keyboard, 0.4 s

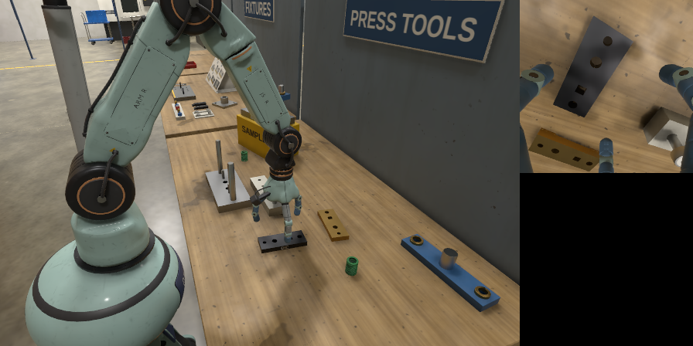R 44 554 696, -1 100 0, -22 0 98, 120, tips 0 -68 147, 59 34 146, -59 34 147. Base. Camera 608, -1 50 87, 100 2 0

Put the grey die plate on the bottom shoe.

> a3 f16 s1
